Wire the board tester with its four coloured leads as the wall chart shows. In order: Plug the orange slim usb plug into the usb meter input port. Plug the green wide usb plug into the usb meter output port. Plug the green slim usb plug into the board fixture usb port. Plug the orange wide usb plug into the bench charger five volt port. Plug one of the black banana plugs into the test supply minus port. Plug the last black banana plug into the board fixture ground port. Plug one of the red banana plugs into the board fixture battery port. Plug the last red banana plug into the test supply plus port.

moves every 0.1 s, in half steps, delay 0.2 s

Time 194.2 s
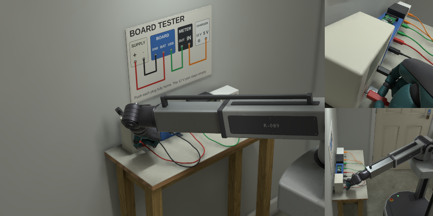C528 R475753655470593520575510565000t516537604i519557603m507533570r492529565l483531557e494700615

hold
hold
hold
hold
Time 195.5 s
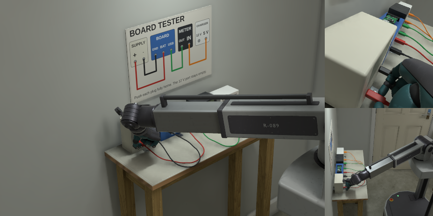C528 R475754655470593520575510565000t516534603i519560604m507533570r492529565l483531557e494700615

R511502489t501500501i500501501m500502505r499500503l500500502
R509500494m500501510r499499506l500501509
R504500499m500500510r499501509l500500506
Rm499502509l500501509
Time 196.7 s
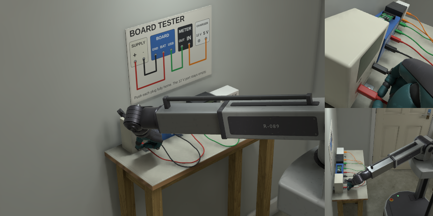C528 R477754653470593520575510565000t518537604i519557604m506537587r492532578l482532570e496700613

Rt500500499i501498499
Rt500502498i501494497m501499497r500499497l501500498
R499500504t500505496i501491495m501498496r500499496l501499496
Rt500507496i501491495m500498496r500499496l502499496
R498502507t501506497i502493496m500498496r500499496l502499496
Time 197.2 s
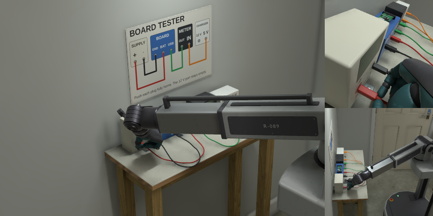C528 R477754653470593520575510565000t518537604i520556604m506536586r492531577l482532569e496700613

R496502509t501507496i502492495m500498496r500499496l502500496
R494502510t501508495i502491494m500498496r500499496l501499496
R492502510t502509494i501490493m500499496r500499496l501499496
Rm500499496r500499496l500499496
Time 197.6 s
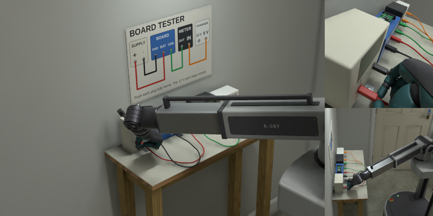C528 R477754653470593520575510565000t517537604i521556604m507534581r492530573l484531564e496700613

Rm500499496r500499496
Ri502490494m500499496r500499496
Rm500499496r500500496l501501499
Rr500500497l500501499
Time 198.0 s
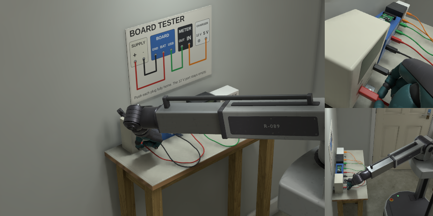C528 R477754653470593520575510565000t516538604i520556603m507532575r492529568l483530559e496700613

R495502505t502506497i501494496m500500501r500500501l500500502
R499502504t501500499i499501500m500502509r500500505l500500505
Rt501496499i499507501r499502510l499501511
R499500504t500495500i498508502m500503509l499501508
Rt501494501i499507502
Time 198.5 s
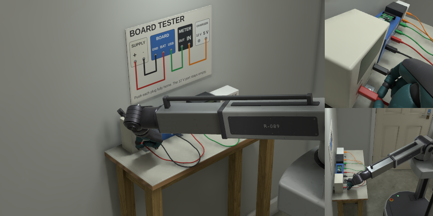C528 R477754653470593520575510565000t517537604i519558603m507533580r492529572l483530563e496700613

Rt501497501i499502501r500501503l500501502
R503502497t501500500m500501503l500501502
R507502494t500501500m500501502l500501503
R505500495
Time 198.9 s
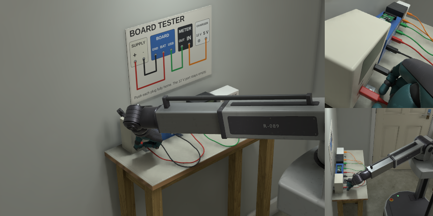C528 R477754653470593520575510565002t518532604i518563605m507535585r491531578l482531568e496700613

Rl500501502
R501500502
hold
R502496501
R509476494
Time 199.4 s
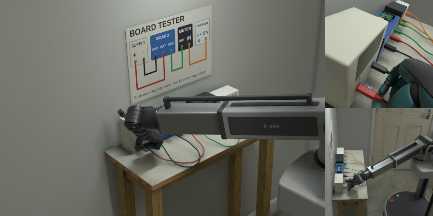C528 R477754652470593520575510565002t518532604i518563605m507536586r491531579l482532571e496700612

R518452483
R527430470
R533422462
R535420462
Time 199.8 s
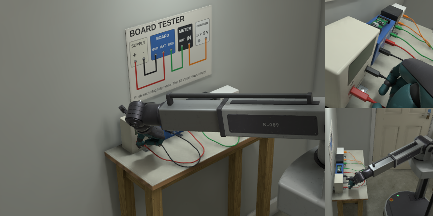C528 R481745649470593520575510565002t518533604i518563605m507536586r491531579l482532571e500693609

R533426462
R527440468
R521456478
R512476491
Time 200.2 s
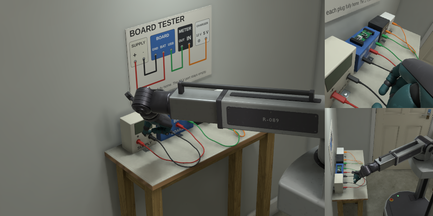C528 R487730640470593520575510565002t518533604i518563605m507536586r491531579l482532571e507680601

hold
R499500502
hold
R501500502
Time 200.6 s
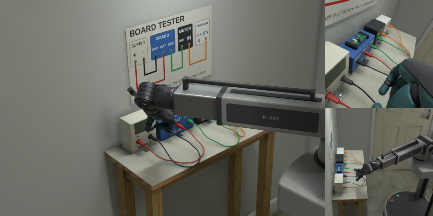C528 R489726639470593520575510565002t518533604i518563605m507536586r491531579l482532571e509677600

hold
hold
hold
hold
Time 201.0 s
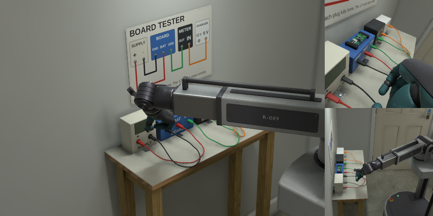C528 R489726639470593520575510565002t518533604i518563605m507536586r491531579l482532571e509677600

hold
hold
hold
hold
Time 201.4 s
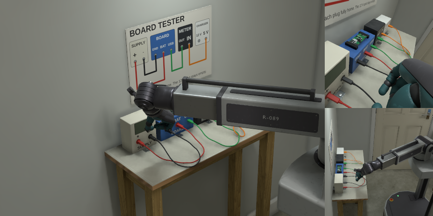C528 R489727639470593520575510565002t518533604i518563605m507536586r491531579l482532571e509677600

done
